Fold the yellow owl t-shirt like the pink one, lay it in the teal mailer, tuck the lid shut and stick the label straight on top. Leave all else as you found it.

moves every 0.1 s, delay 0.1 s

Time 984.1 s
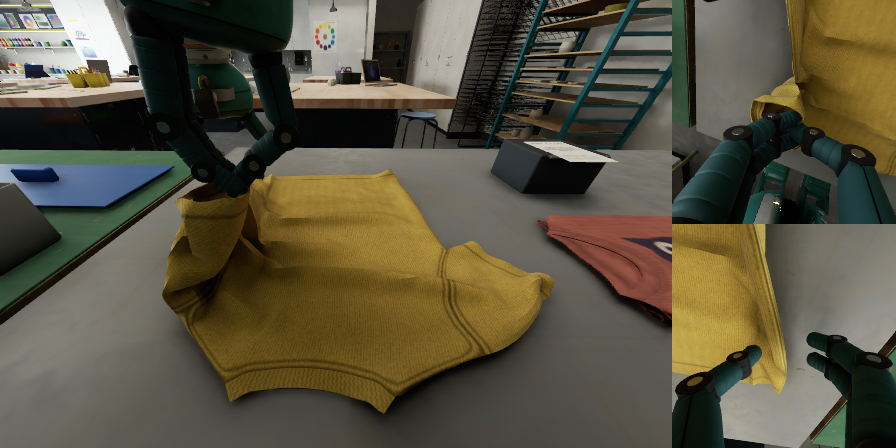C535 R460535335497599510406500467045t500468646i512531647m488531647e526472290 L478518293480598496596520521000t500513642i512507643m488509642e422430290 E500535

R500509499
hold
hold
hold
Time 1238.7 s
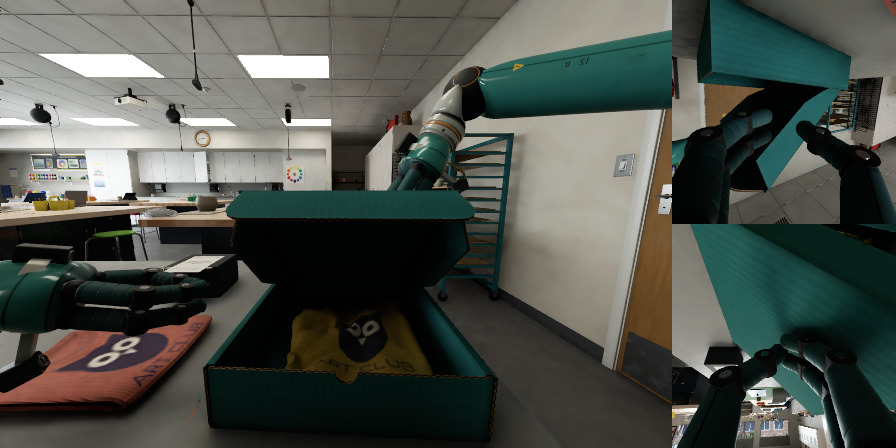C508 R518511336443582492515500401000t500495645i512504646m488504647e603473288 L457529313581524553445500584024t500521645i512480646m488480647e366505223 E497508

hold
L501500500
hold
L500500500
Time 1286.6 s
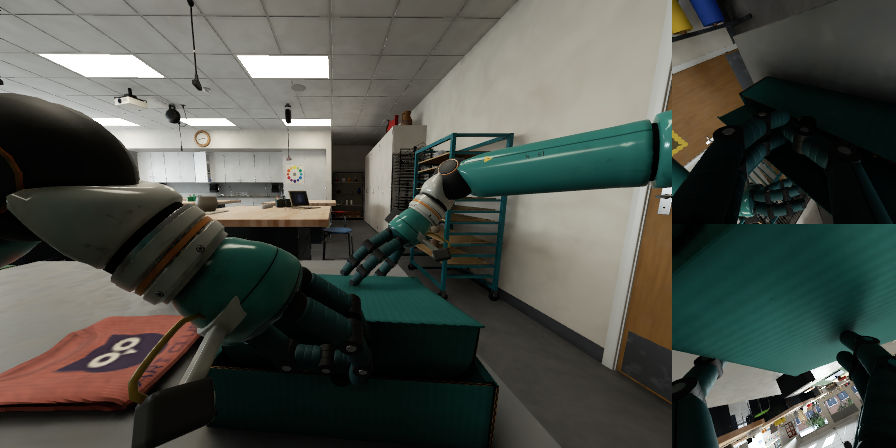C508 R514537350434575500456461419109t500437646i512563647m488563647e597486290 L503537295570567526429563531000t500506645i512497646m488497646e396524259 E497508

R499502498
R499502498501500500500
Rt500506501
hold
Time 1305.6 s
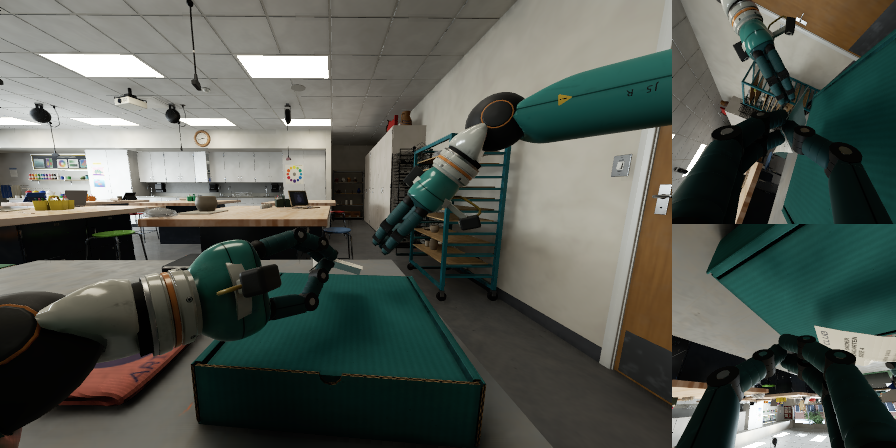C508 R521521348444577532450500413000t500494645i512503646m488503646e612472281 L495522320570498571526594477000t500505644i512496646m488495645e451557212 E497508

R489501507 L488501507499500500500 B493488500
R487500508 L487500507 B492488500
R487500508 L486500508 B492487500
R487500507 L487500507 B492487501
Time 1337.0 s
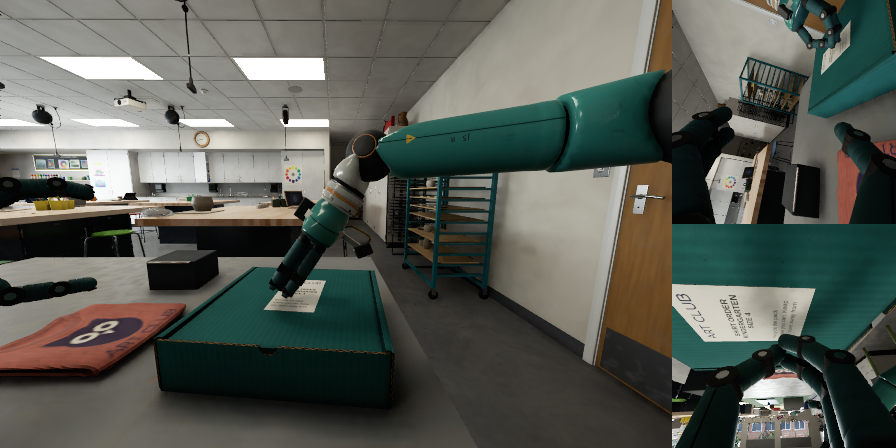C508 R478534333443582499501500400000t500494645i512503646m488503646e579483297 L417514321572506569512597478104t500561645i512440647m488440647e415551231 E497508

R495507501
R498507500
R500506500
R501506500
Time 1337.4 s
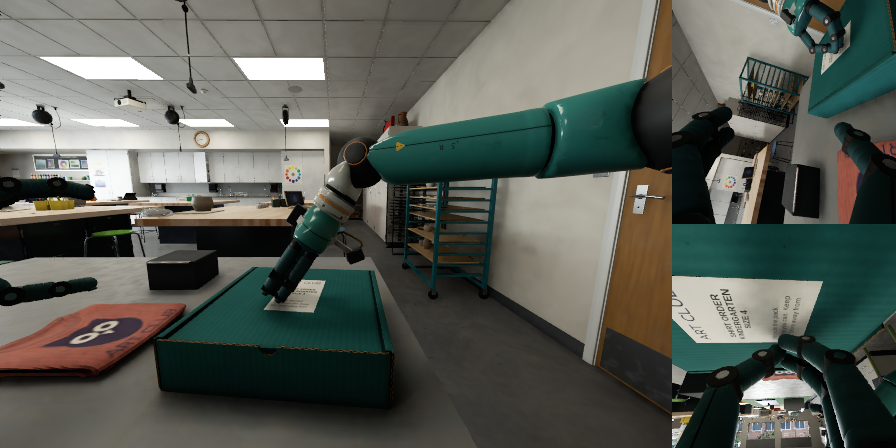C508 R476537333442582500500500400000t500494645i512502645m488503646e576485297 L417514321572506569512597478104t500561645i512440647m488440647e415551231 E497508

hold
hold
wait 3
R501503501t500499500i500502501m500501500
R501499501t500491501i500512502m500511501
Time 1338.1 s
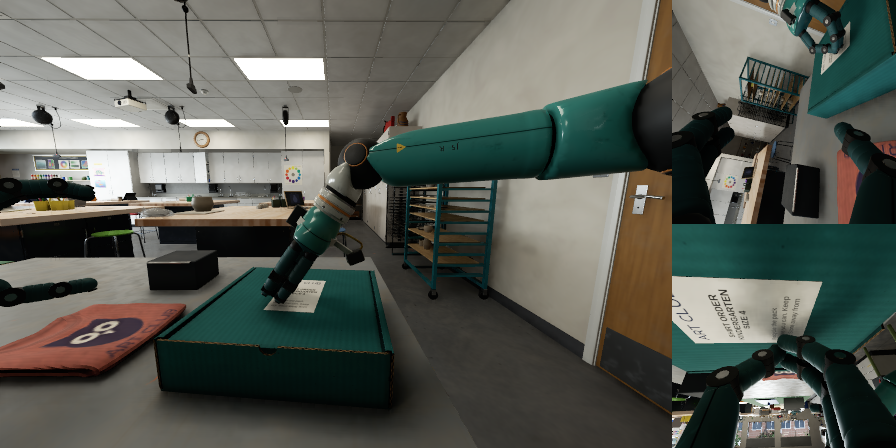C508 R476537333442582500500500400000t500493645i512502645m488503646e576485297 L417514321572506569512597478104t500561645i512440647m488440647e415551231 E497508

R502494500t500481501i500521502m500515500
R502488500t500479500i500518501m500521500
R503485500t500485500i500518500m500518500
R505486501
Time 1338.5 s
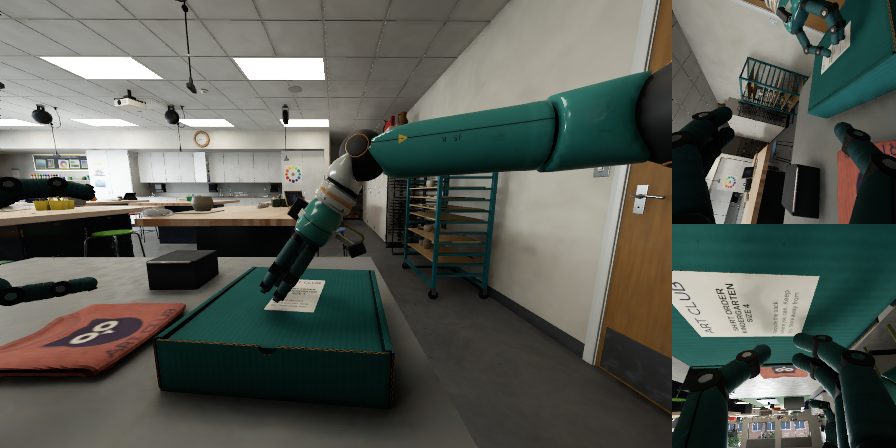C508 R477533333443582500500500400027t500475646i512519646m488519646e576483297 L417514321572506569512597478104t500561645i512440647m488440647e415551231 E497508

R507488502i500507500
R509490502
R510491503
R511491503
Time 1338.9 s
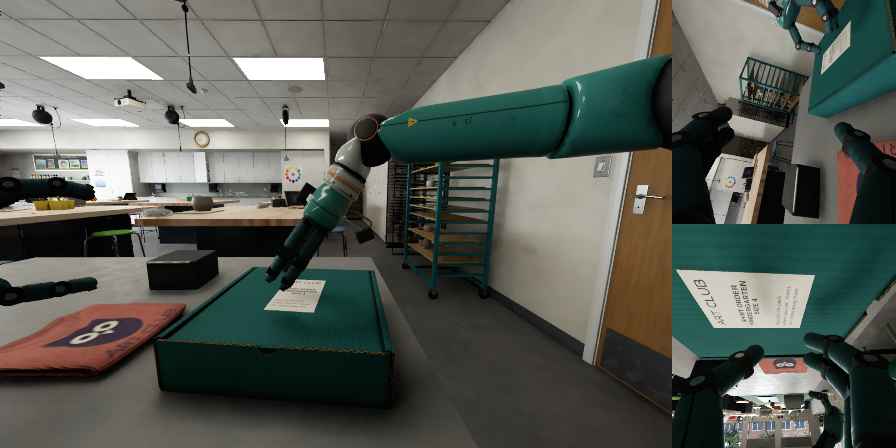C508 R480528334443582500500500400040t500471646i512528646m488528647e579480297 L417514321572506569512597478104t500561645i512440647m488440647e415551231 E497508

R511492503
R512494503
R512495503
R513496503
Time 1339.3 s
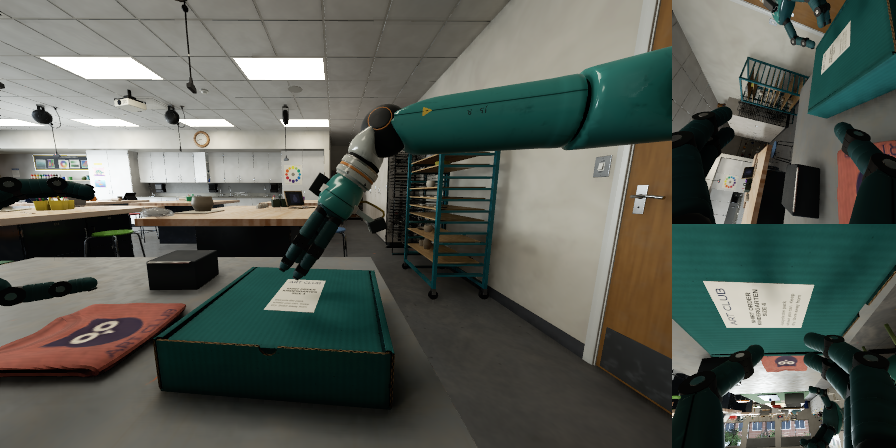C508 R485525335443582500500500400040t500471646i512528646m488528647e582479296 L417514321572506569512597478104t500561645i512440647m488440647e415551231 E497508

R510497503
R507499502
R504499501
hold
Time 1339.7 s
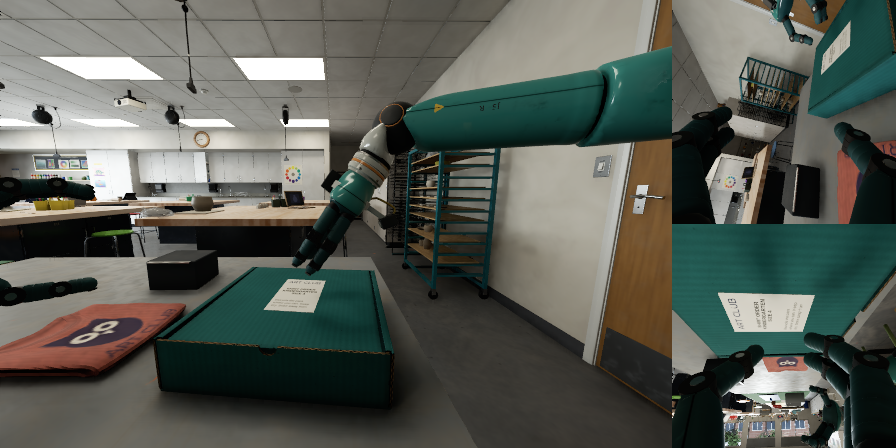C508 R489524337443582500500500400040t500471646i512528646m488528647e586478295 L417514321572506569512597478104t500561645i512440647m488440647e415551231 E497508

hold
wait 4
R499500500
hold
hold
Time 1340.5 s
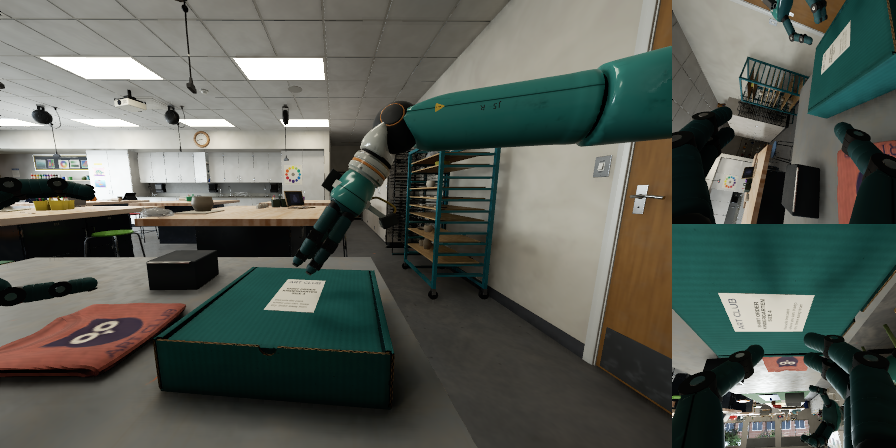C508 R489524336443582500500500400040t500471646i512528646m488528647e586478295 L417514321572506569512597478104t500561645i512440647m488440647e415551231 E497508

hold
R503498500t500492500i500508500m500508500
R506494499t500483500i500517500m500517500e505493499
R509490497t500476500i500524500m500524500
R512487496t500473500i500527500m500527500
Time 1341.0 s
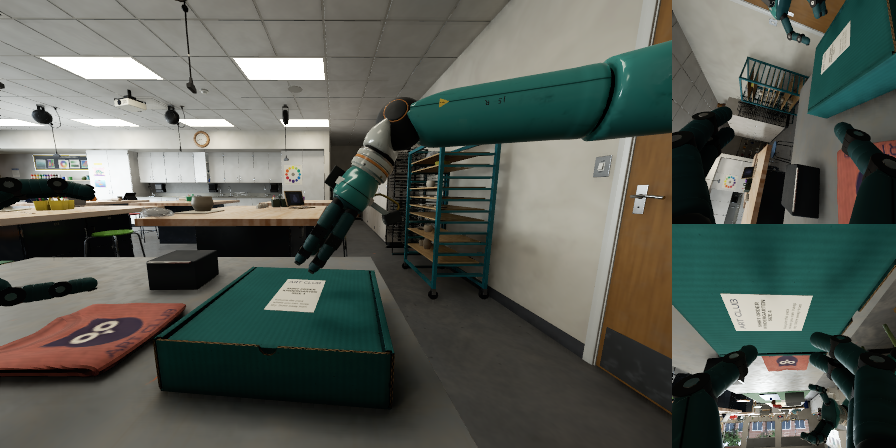C508 R491522336443582500500500400060t500460646i512538647m488538647e587477295 L417514321572506569512597478104t500561645i512440647m488440647e415551231 E497508

R513486496i500521500m500521500
R514486496t500487499
R514488496
R515489496
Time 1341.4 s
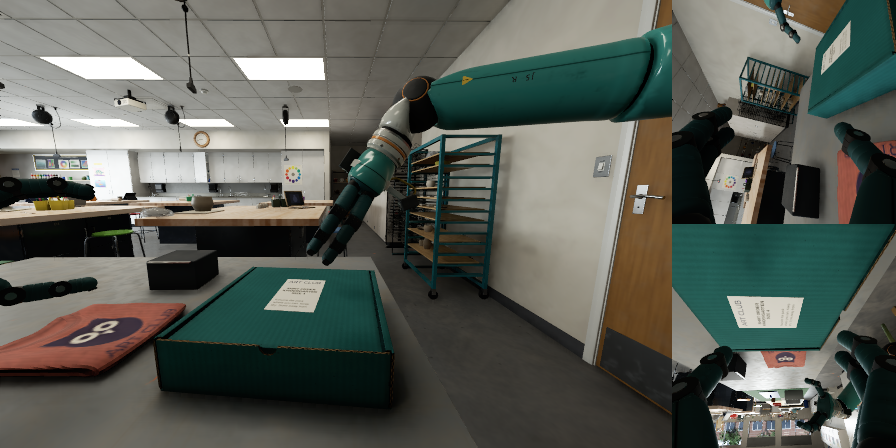C508 R497516334443582500500500400108t500437646i512562647m488562647e592473293 L417514321572506569512597478104t500561645i512440647m488440647e415551231 E497508

R515489496t500499500
R516490496
R517491496t500501500
R516491495t500501500
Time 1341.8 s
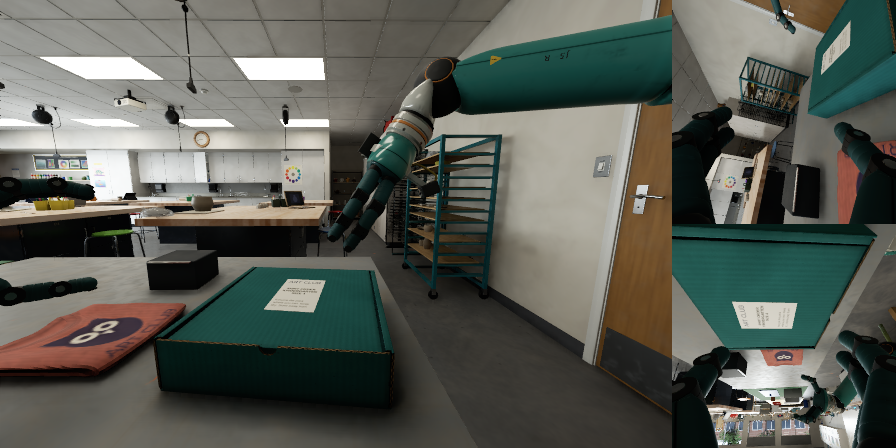C508 R505511332443582500500500400110t500435645i512562647m488562647e600470289 L417514321572506569512597478104t500561645i512440647m488440647e415551231 E497508

R516491495
R517491496
R517492496
R517493496
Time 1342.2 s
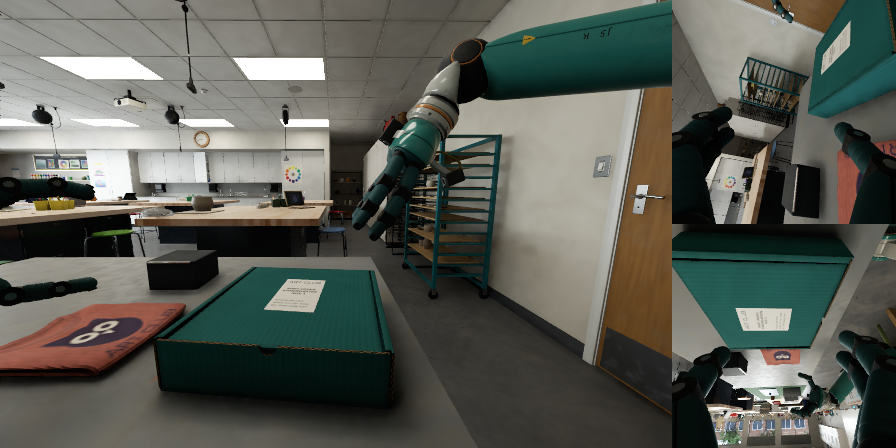C508 R511507331443582500500500400109t500436645i512562647m488562647e604469287 L417514321572506569512597478104t500561645i512440647m488440647e415551231 E497508

R517493496
R518493496
R518493496
R517494495
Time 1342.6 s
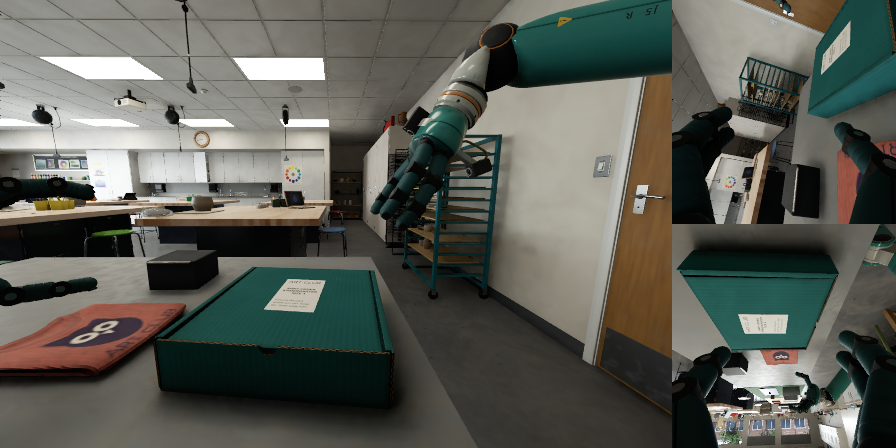C508 R519504329443582500500500400109t500436645i512562647m488562647e610467282 L417514321572506569512597478104t500561645i512440647m488440647e415551231 E497508

R517494495
R518495496
R518496496
R518496496
